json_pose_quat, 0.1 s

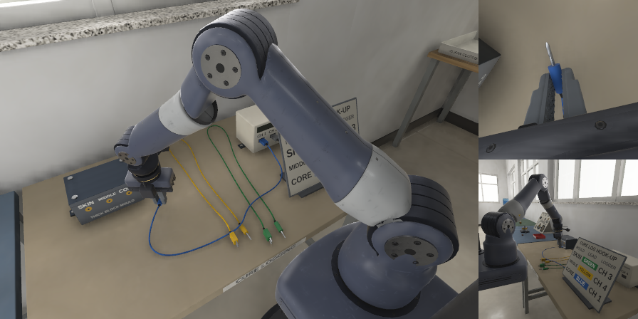R 531 285 51, 13 -9 -99, -56 -83 0, 12. Base. Camera -18 364 645, 64 -40 -66, -53 -85 -1
{"arm": {"position": [0.531, 0.285, 0.051], "rotation": [0.026, 0.953, -0.294, 0.076], "gripper": 0.012}, "base": [0.000, 0.000, 0.000]}

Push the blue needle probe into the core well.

{"arm": {"position": [0.536, 0.295, 0.062], "rotation": [0.015, 0.986, -0.150, 0.078], "gripper": 0.000}}
